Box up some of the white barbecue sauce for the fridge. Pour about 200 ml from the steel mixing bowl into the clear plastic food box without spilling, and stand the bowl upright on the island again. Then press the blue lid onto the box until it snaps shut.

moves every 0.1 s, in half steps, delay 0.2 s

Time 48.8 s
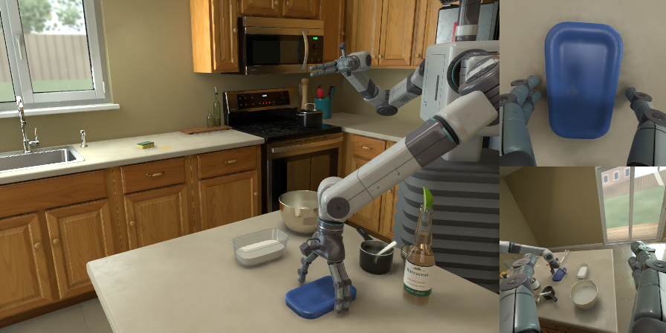C516 R574510611433508426428517567126t500425646i512574647m488574647e666555714 L541634449488599492446500584120t500569645i512432646m488432647e621519440

Lt500488500i500512500m500512500
Lt500491500i500512500m500511500
Lt500494500i500505500m500505500
Lt500499500i500501500m500505500
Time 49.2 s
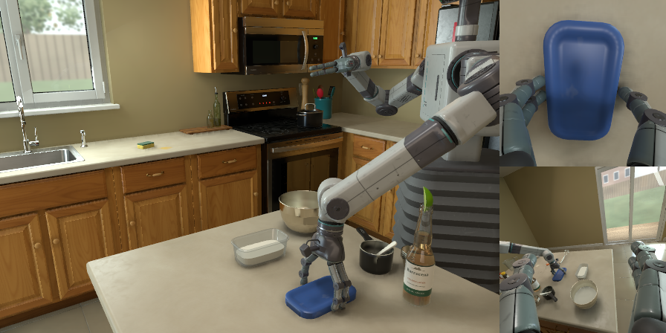C516 R574510610433508426428517567126t500425646i512574647m488574647e666555714 L541635450488599492446500584098t500558645i512443646m488443647e621519440

Lt500494502i500510501m500509501
L501494501t500479502i500521500m500520500
L501488501t500465499i500530499m500528499
L500480503t500464498i500527498
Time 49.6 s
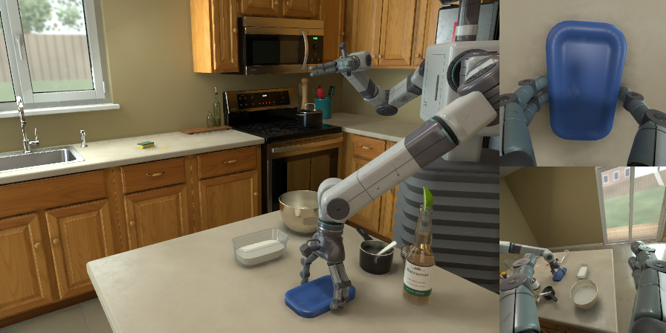C516 R574510610433508426428517567126t500425646i512574647m488574647e666555714 L541634450488599493446500584094t500558646i512447647m488447647e621519440

L497466508t500460495i500531497m500530497
L491452520500502500500
L478448538t500462496
L466450554500504500500t500465496i500529497m500528497
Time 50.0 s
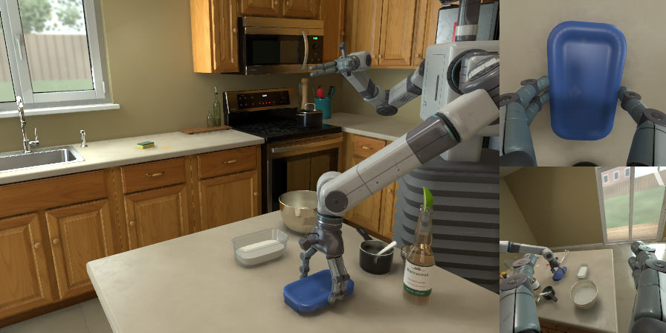C516 R574510610433508426428517567126t500425646i512574647m488574647e666555714 L540629451488599493446500584091t500557646i512449647m488448647e623518439

L457452565t500468497i500527498m500526498
L453452569499504499500t500471498i500524498m500523498
L453452569499504499500t500474499i500521499m500520499
L459456564500504500500t500477500i500519499m500518499
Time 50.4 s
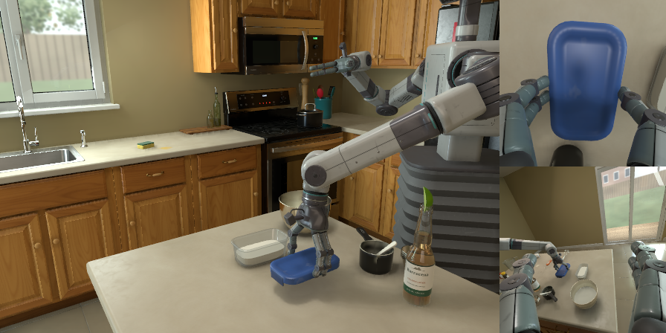C516 R574510611433508426428517567126t500425646i512574647m488574647e666555714 L532619463488599493448500586091t500557646i512449647m488449647e619517441

L469464549t500479500i500517499m500516499
L484478529499502501500t500480501i500516500m500515500
L492486515t500481501
Lm500515500
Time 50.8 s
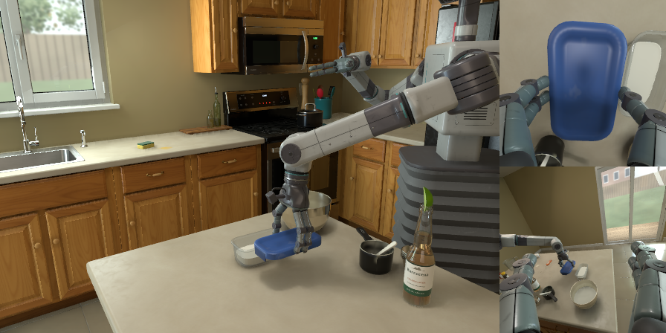C516 R574510611433508426428517567126t500425646i512574647m488574647e666555714 L523612475488599493451500587092t500557645i512449647m488448647e611515446

Lt500479500
Lt500477500i500517499m500516500
L501498504501500501500t500476500i500518499m500517500
L491500522503500503500
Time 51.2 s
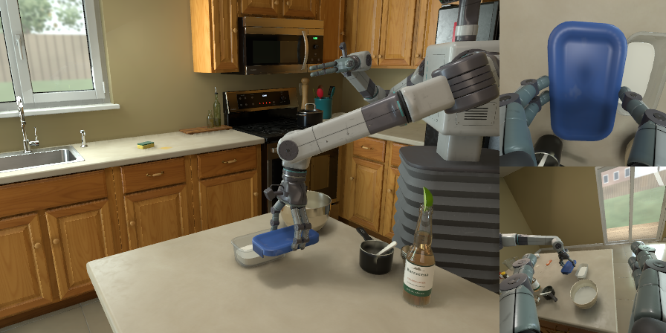C516 R574510611433508426428517567126t500425646i512574647m488574647e666555714 L523611476488599493451500587092t500558646i512449647m488448647e609515447

L480502540503500506500
L469504557504500507500e460498530
L463506568504500507500
L460504571505498509500t500478500
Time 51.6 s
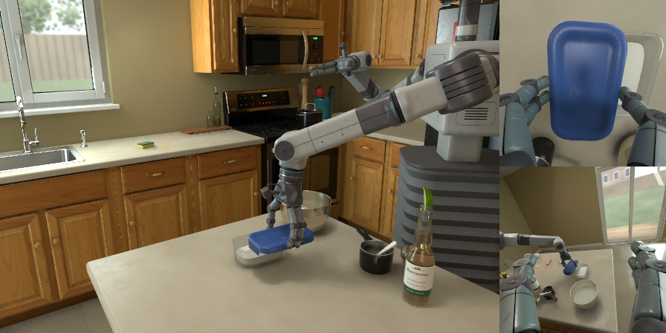C516 R574510610433508426428517567126t500425646i512574647m488574647e666555714 L519612481485599494451497587092t500558646i512449647m488449647e607515448

L464510564505498509500
L473516545
L487520524501500504500
L495520510
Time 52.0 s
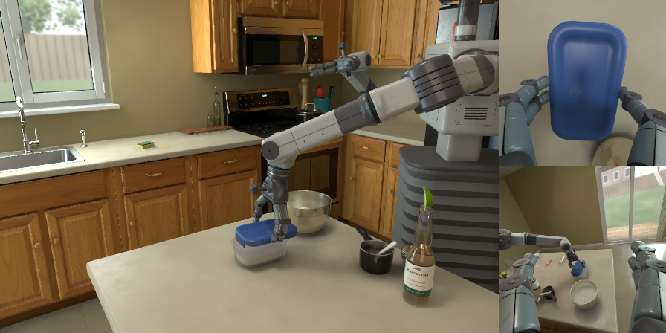C516 R574510611433508426428517567126t500425646i512574647m488574647e666555714 L510615496480598498451492587092t500558646i512449647m488449647e598516456

L500518503
L496508501
L491502503
L489498505
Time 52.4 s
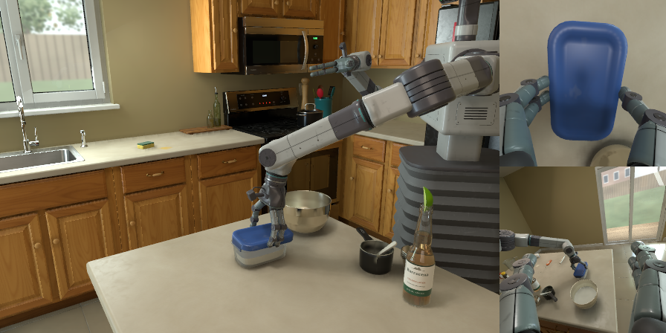C516 R574510611433508426428517567126t500425646i512574647m488574647e666555714 L509619498479598498451491586092t500558646i512449647m488449647e595518459

L489496505
L491496505499500499500
L493498504496500496500
L494500503496500493500
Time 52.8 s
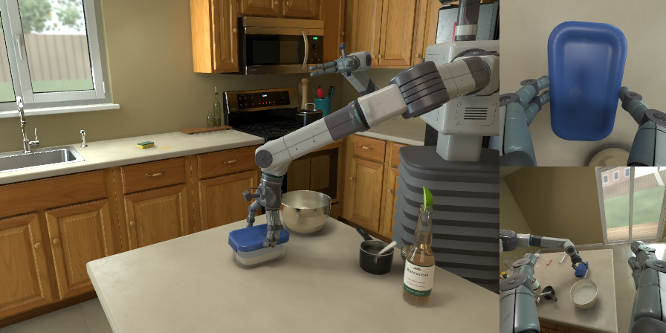C516 R574510611433508426428517567126t500425646i512574647m488574647e666555714 L506620499479598498451491587092t500558646i512449647m488449647e593519462

L497500503495500491500
L500502503495500494500
L501502501
L503500500
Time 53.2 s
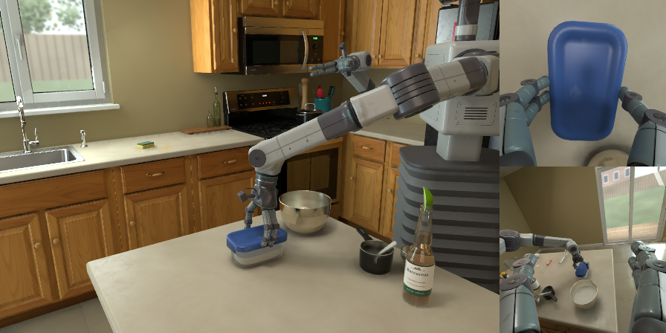C516 R574510611433508426428517567126t500425646i512574647m488574647e666555714 L504621499484599495450497587092t500558646i512449647m488449647e590520466

L503498500500500500500
hold
hold
hold
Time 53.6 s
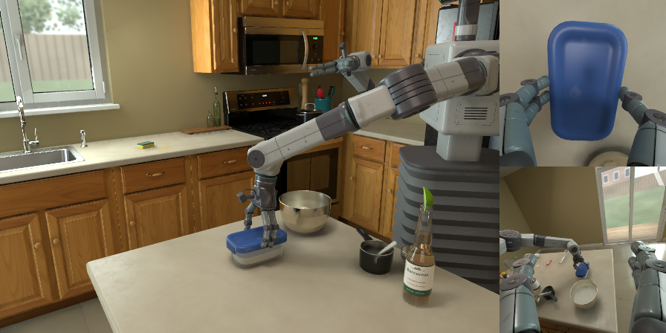C516 R574510611433508426428517567126t500425646i512574647m488574647e666555714 L504621499485599494450498587092t500558646i512449647m488449647e589520467

hold
Lt500479501i500517500m500516500
hold
hold
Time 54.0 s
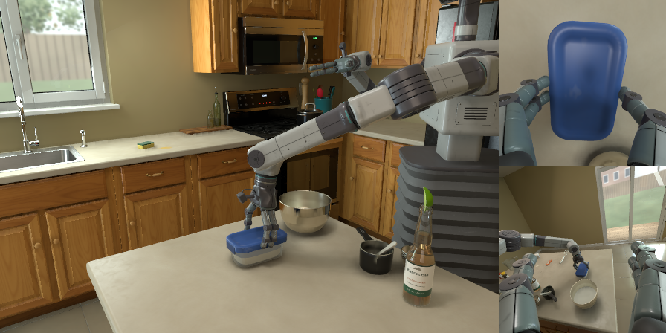C516 R574510611433508426428517567126t500425646i512574647m488574647e666555714 L504621499485599494450498587092t500558646i512449647m488449647e589520467

L503500500t500477500
L503506500
L503510500
L504512499
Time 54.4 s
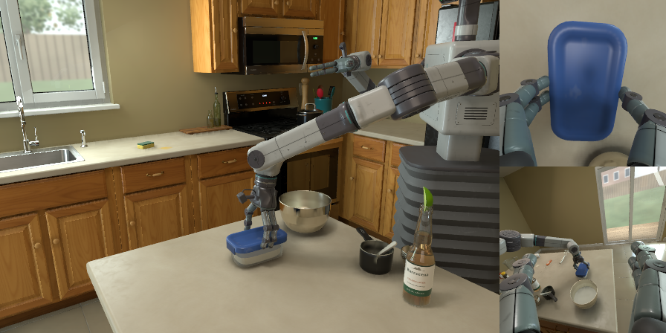C516 R574510611433508426428517567126t500425646i512574647m488574647e666555714 L504622499485599494450498587092t500558646i512449647m488449647e589520467

L504516499
L503518497t500479500
hold
L504516499i500519500m500518500
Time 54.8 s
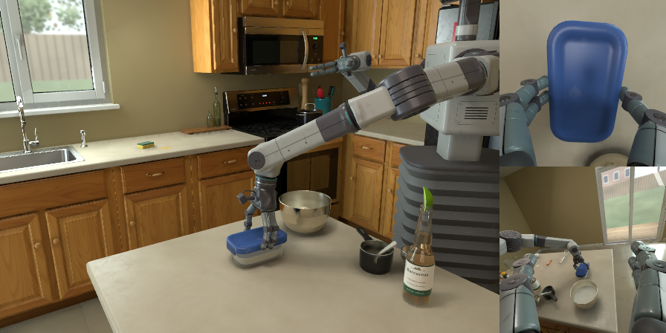C516 R574510611433508426428517567126t500425646i512574647m488574647e666555714 L504622499485599494450498587092t500557646i512449646m488448646e589521468

hold
hold
L504508499
L504502499
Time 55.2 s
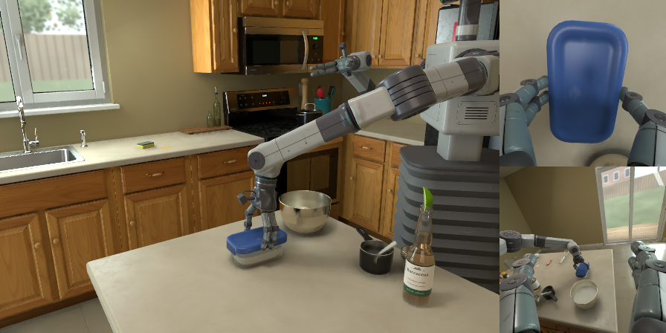C516 R574510611433508426428517567126t500425646i512574647m488574647e666555714 L504623499485599494450498587092t500558645i512449646m488449646e589521468

L503496497
L504490499
L503486500t500480501i500517500m500516500
L503484500
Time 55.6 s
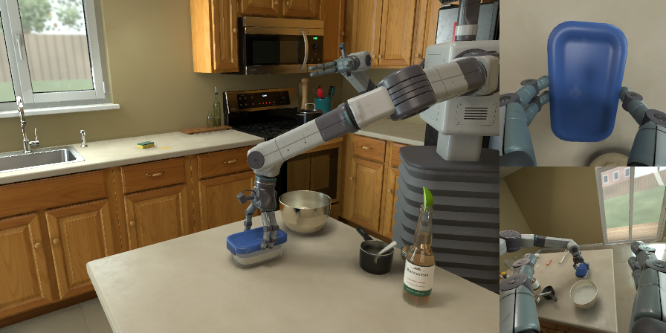C516 R574510611433508426428517567126t500425646i512574647m488574647e666555714 L504622499485599494450498587092t500558645i512449647m488449646e589521467

hold
Lt500480501
hold
hold
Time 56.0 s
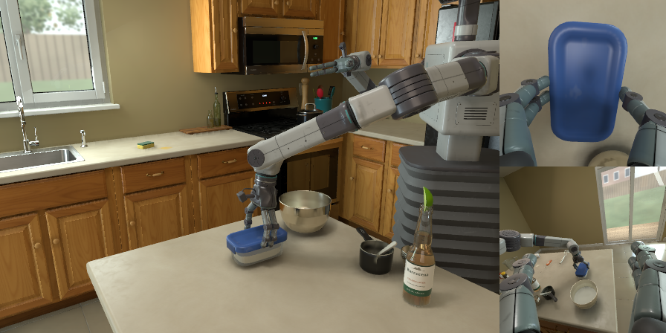C516 R574510610433508426428517567126t500425646i512574647m488574647e666555714 L504621499485599494450498587092t500558645i512449647m488449646e590520466

L501498501m500515500
L501502501
L503504500
L504502502
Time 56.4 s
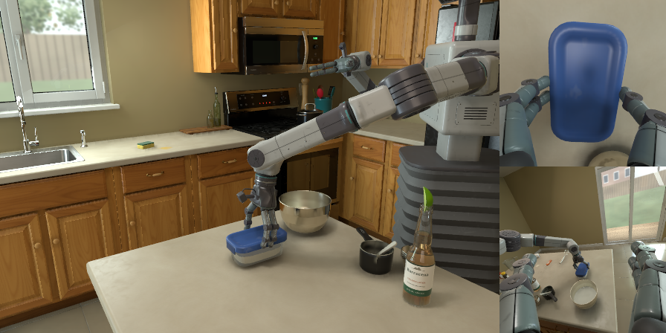C516 R574510611433508426428517567126t500425646i512574647m488574647e666555714 L504621499485599494450498587092t500558645i512449647m488449646e590520467

hold
hold
hold
L503502500t500490501i500508500m500508500
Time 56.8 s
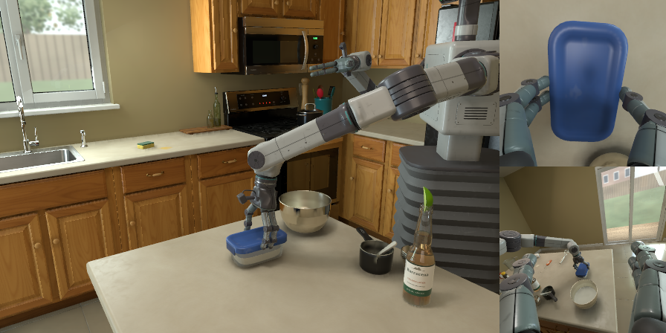C516 R574510611433508426428517567126t500425646i512574647m488574647e666555714 L504622499485599494450498587092t500558645i512449647m488449646e589521467

L503504500t500499500i500500501m500500501
L503502500t500501500i500499500m500499500
L503500500t500501500i500498500m500498500
L503498500t500502500i500498500m500498500
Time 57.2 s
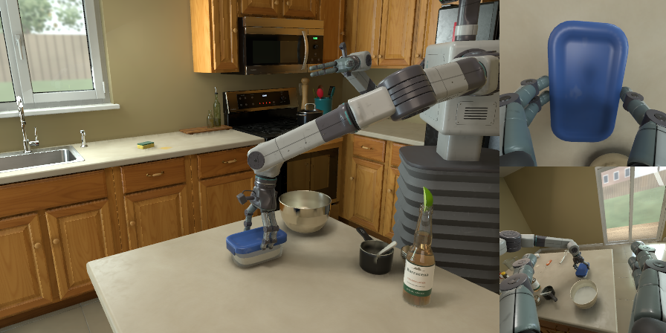C516 R574510611433508426428517567126t500425646i512574647m488574647e666555714 L504622499485599494450498587094t500560645i512448647m488448647e589521467

L503494500t500502500i500497500m500497500
L503486500t500507500i500491500m500491500
L503478500t500507500i500489500m500489500
L507462502t500504500
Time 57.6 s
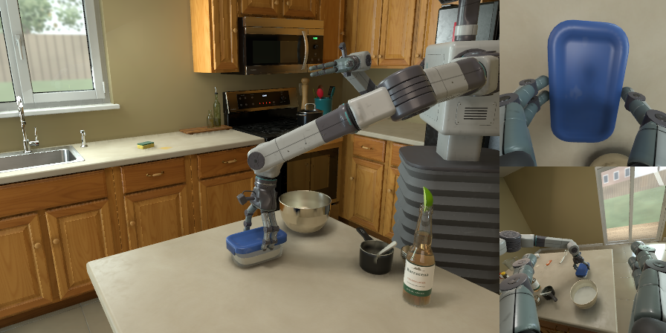C516 R574510611433508426428517567126t500425646i512574647m488574647e666555714 L504622499485599494450498587099t500562645i512446647m488445647e589521467

L513448502t500500501
L528436504e518464475
L541428505
L549426506t500499500
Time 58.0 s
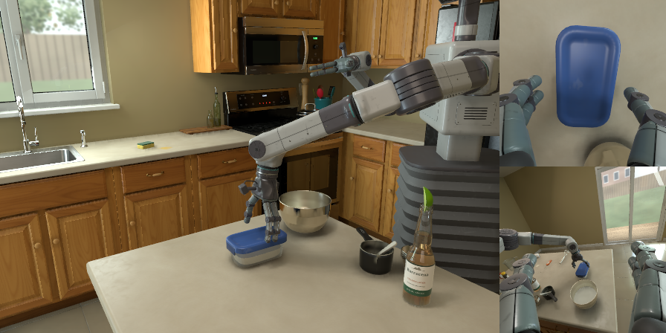C516 R574510611433508426428517567126t500425646i512574647m488574647e666555714 L506614499485599494450497587114t500567645i512436647m488436647e591518464

L551434507
L539446507
L525464504
L513482502
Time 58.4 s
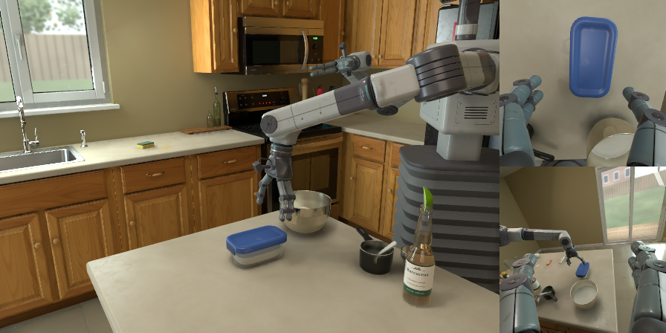C516 R574510611433508426428517567126t500425646i512574647m488574647e666554714 L516599500484599494450497587113t500566646i512436647m488435647e599510456

hold
hold
hold
hold
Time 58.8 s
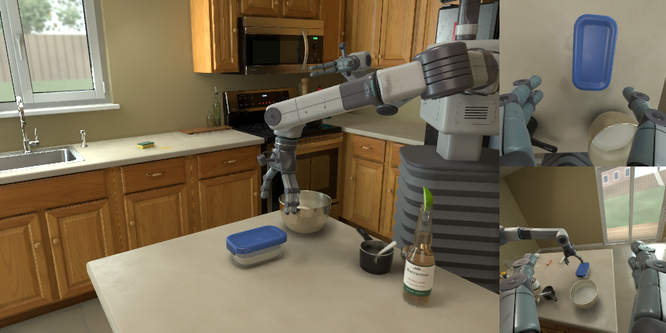C516 R574510611433508426428517567126t500425646i512574647m488574647e666554714 L518596500485599494450498587113t500566646i512436647m488435647e601509453

hold
hold
hold
hold
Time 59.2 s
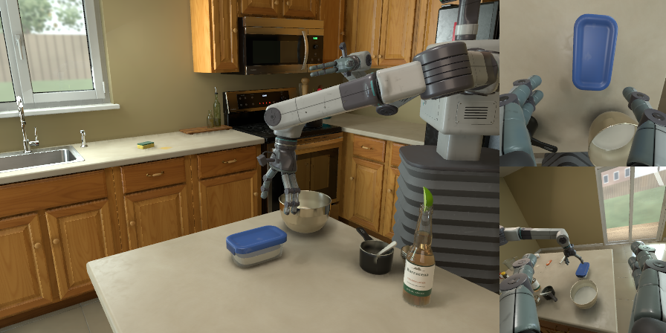C516 R574510611433508426428517567126t500425646i512574647m488574647e666554714 L518596500485599494450498587113t500566646i512436647m488435647e601509453

hold
hold
hold
hold
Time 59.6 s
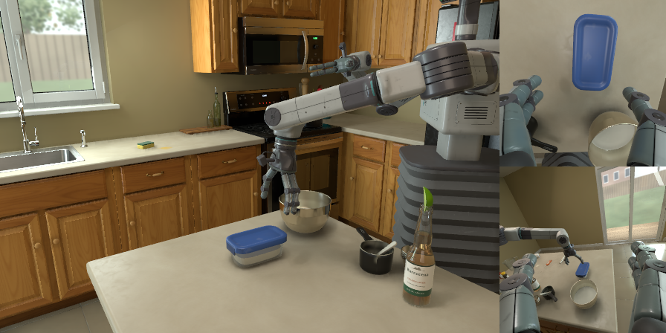C516 R574510611433508426428517567126t500425646i512574647m488574647e666554714 L518596500485599494450498587113t500566646i512436647m488435647e601509453

hold
hold
hold
hold
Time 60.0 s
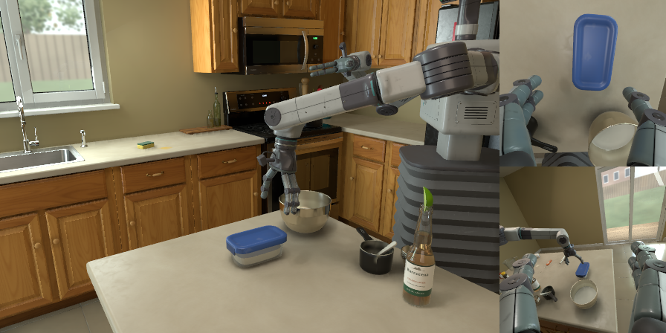C516 R574510611433508426428517567126t500425646i512574647m488574647e666554714 L518596500485599494450498587113t500566646i512436647m488435647e601509453

done
